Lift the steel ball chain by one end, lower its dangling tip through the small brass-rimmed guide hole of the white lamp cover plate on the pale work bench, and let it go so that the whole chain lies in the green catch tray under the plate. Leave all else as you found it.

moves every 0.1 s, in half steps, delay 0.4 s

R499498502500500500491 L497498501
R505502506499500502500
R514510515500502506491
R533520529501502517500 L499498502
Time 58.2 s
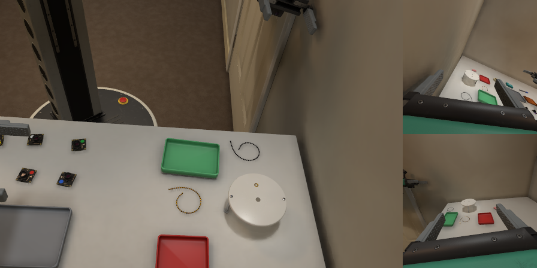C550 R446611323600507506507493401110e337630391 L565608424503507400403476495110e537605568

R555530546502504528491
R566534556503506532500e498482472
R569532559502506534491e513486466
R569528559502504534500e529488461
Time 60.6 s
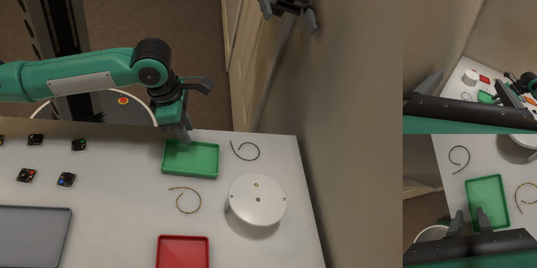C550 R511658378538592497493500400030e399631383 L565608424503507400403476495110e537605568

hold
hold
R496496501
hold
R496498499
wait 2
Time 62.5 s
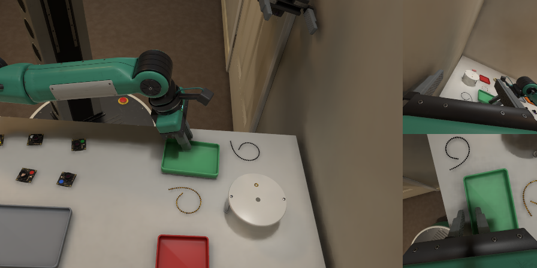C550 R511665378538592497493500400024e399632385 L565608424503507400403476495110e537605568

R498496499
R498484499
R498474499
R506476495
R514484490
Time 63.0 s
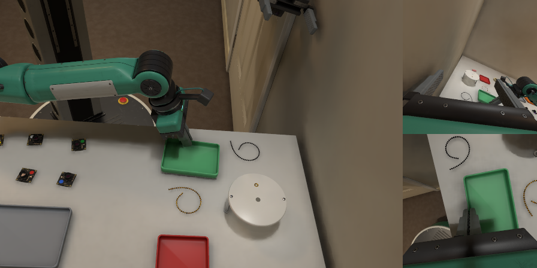C550 R511665378538592497493500400002e399633386 L565608424503507400403476495110e537605568

R527492479500502500500
R542498471500504500500e542476486
R556498463501506498500e552462474
R559498460501506498500
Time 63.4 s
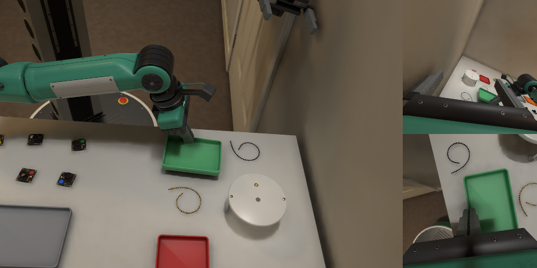C550 R512661377538592497493500400002e400631384 L565608424503507400403476495110e537605568

R560496456498506499500
R559496458498506499500
R551498466
R537502474
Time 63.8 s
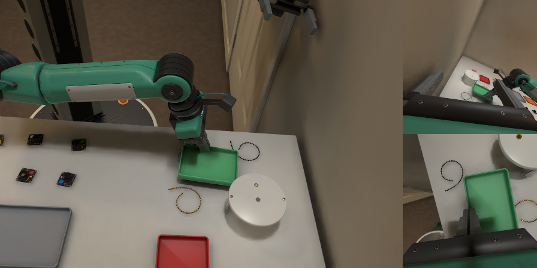C550 R523661370538593496490500401002e409626381 L565608424503507400403476495110e537605568

R525506481
R514512490
R504514495
R498514499501502498518
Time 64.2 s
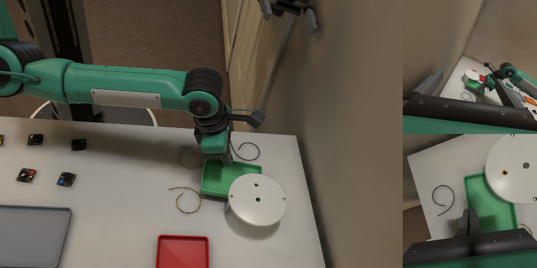C550 R535661362537593495487500401002e422618380 L565608424503507400403476495110e537605569

hold
R497500501500500500500
hold
hold
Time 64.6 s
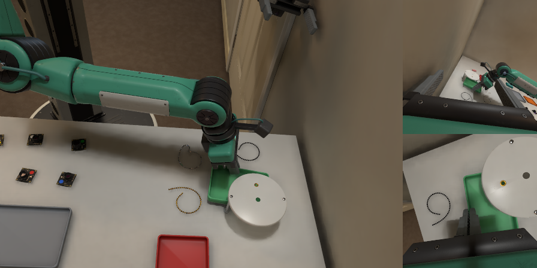C550 R538664359538593495486500401006e426616381 L565608424503507400403476495110e537605569

hold
R496492499500504500500
R496486499500508500500e502492492
R496476501500516500500e499486483
R491468501500522500500e496484480
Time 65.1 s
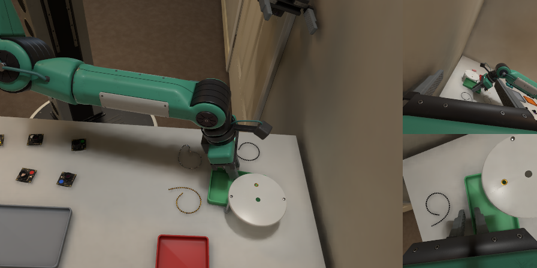C550 R538665360538593495486500401020e426616381 L565608424503507400403476495110e537605569

R479466508500528500500e486490477
R468470515499532502500e480494477
R460484521501534503500e477498480
R457494524502534501500e474500483
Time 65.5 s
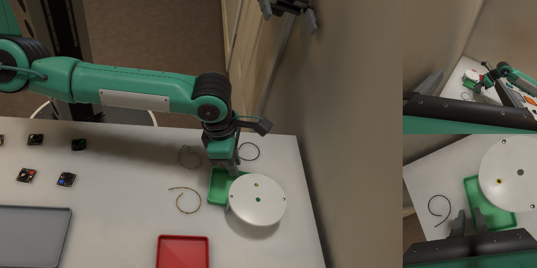C550 R538661360537593491475500403020e425614378 L565608424503507400403476495110e537605568

R454500526502534501500e476502484
R456502526501534503500e479500485
R456502526499534502500e483498486
R457502524499532502500e485496487
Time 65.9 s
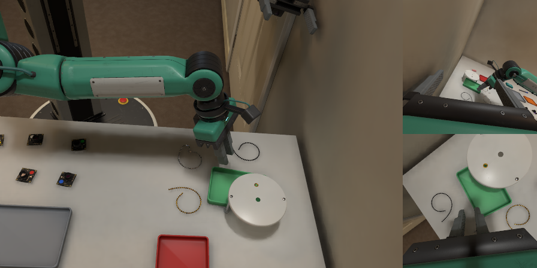C550 R531657363533593483454500411020e421613374 L565608424503507400403476495110e537605569

R456506526502532501500e487496490
R457512522502532501500e488496490
R465516518501528503500e497492491
R475518513501522503500e502490492
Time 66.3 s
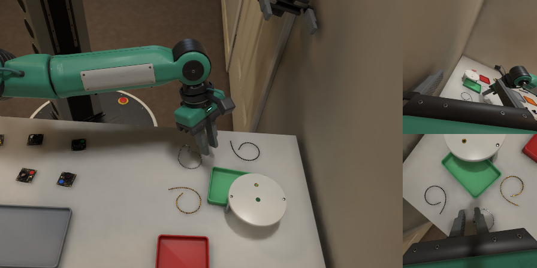C550 R520658370526593475430500428020e414614370 L565608424503507400403476495110e537605569

R485514508500514500500e503494497
R491508503500508500500
hold
R497498501
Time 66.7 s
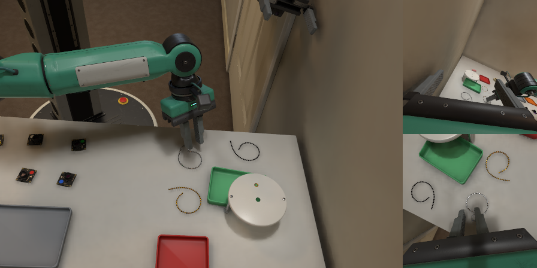C550 R514661374520593471418500443020e412613368 L565608424503507400403476495110e537605568

hold
hold
R498506499
R498514499500500500497
R498518499
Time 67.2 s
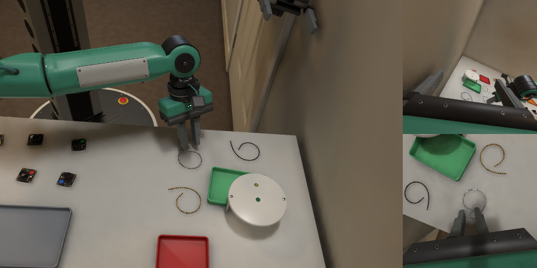C550 R512663374519594470415500448020e412612367 L565608424503507400403476495110e537605568

R498516499
R497512501
R497506501e504492495
Re504490493
hold
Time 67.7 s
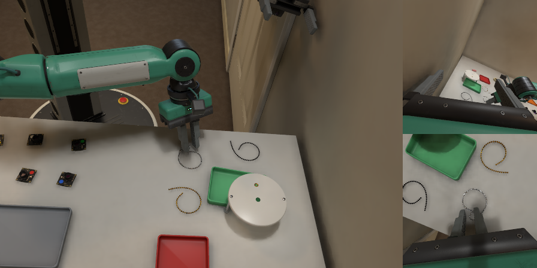C550 R513666374518594470415500448017e412613368 L565608424503507400403476495110e537605568

hold
hold
R496504501500502500496
hold
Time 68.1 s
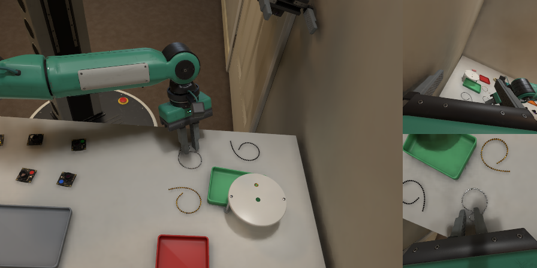C550 R513667374519593470415500448017e412612368 L565608424503507400403476495110e537605568

R498504499500500500496
hold
R496504499502500501497
hold
R498504499500500500497
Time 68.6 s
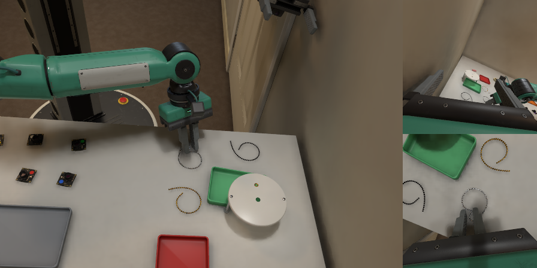C550 R513667374519593469414500448014e412612368 L565608424503507400403476495110e537605568

hold
R498504499500500500497
hold
R498494499
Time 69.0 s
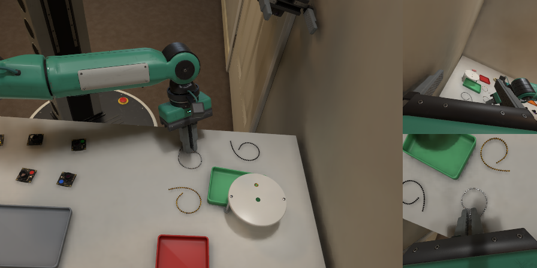C550 R512667374518594470415500448008e412612368 L565608424503507400403476495110e537605568

R499476497
R501470496
R499482497500500500505
R497494501
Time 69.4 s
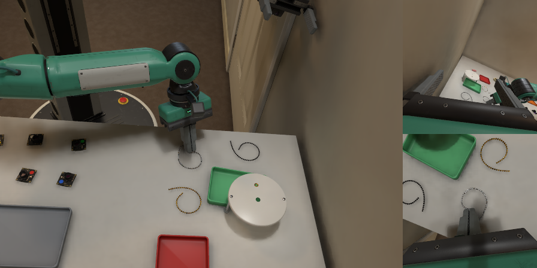C550 R512667374518594470415500448001e412612368 L565608424503507400403476495110e537605568

R497498501500500500505
hold
hold
hold
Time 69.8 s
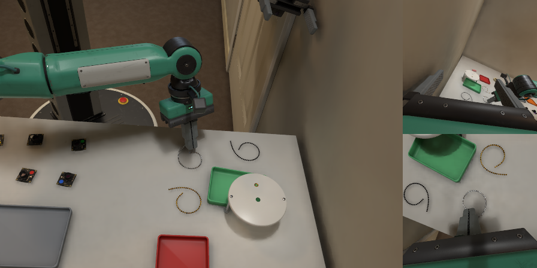C550 R513663374518594470415500448002e413611366 L565608424503507400403476495110e537605568

R501460496
R503420490
R503402490
R502398492
R504398493e521436467
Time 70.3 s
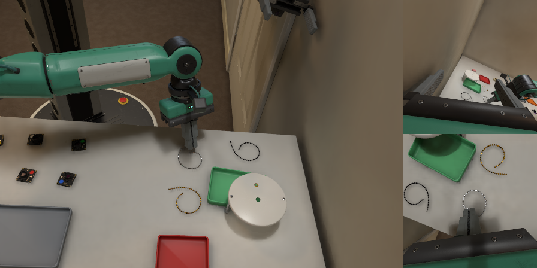C550 R513662374518594470415500448002e413611367 L565608424503507400403476495110e537605568

R504404493e519432466
R502416492e517450480
R501434496
R501454498
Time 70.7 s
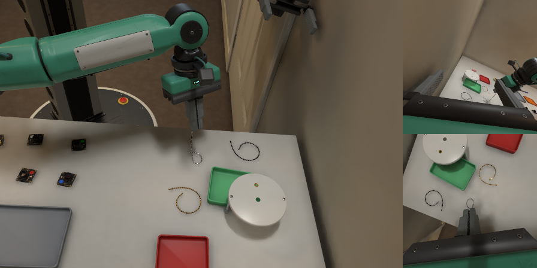C550 R514641372518594470415500448002e415604362 L565608424503507400403476495110e537605568

R498474499
R498484499e502488494
R496490499e501480490
R496492501e501480490
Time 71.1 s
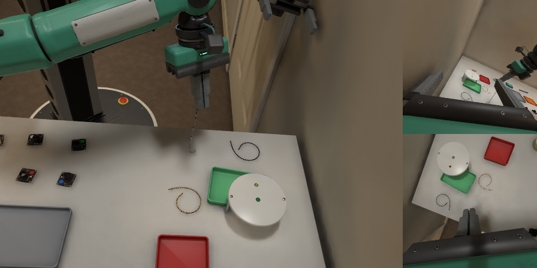C550 R515624370518594470415500448002e419592357 L565608424503507400403476495110e537605568

R497494501501500498500e499482491
R498494499e501490496
hold
R496496501
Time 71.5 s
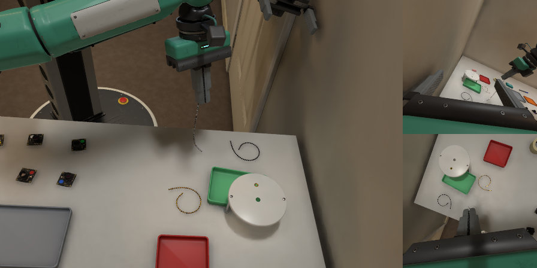C550 R515622370518594470415499448002e419588355 L565608424503507400403476495110e537605569

R497496501
R498496499
R498494499
hold
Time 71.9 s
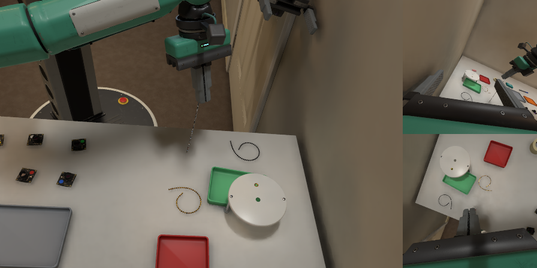C550 R515621370518594470415500448002e419586354 L565608424503507400403476495110e537605569

R496496501
R496496501
R497492501
R498484499
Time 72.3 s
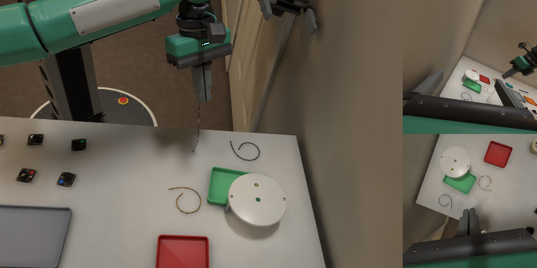C550 R515620370518594470415500448002e419586354 L565608424503507400403476495110e537605569

R501474498
R504454495500498500500
R509438490500496500500
R517436484500496500500
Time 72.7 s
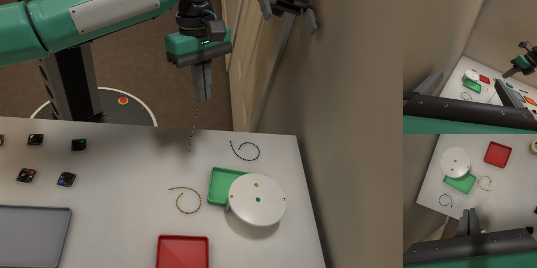C550 R515619370518594470415500448002e419586354 L565608424503507400403476495110e537605569

R524448478498494499500
R533464468499492497500
R542478461499490497500
R550490455499488497500
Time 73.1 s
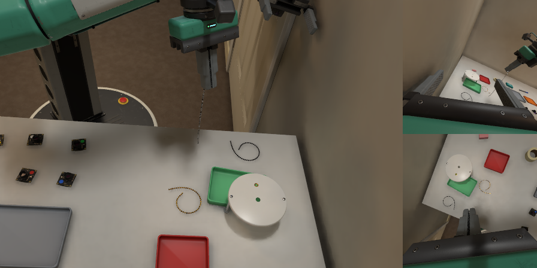C550 R517609368519594470416500446002e421581353 L565608424503507400403476495110e537605569

R555496450497488497500
R555498450497488497500
R555498450497486497500
R550496453499486497500
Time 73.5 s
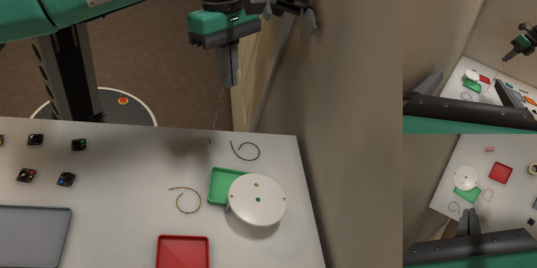C550 R526602361521593471419500441002e426574353 L565608424503507400403476495110e537605569

R545498457499488497500
R535498467497492497500
R527498475497494497500
R518498483499496497500
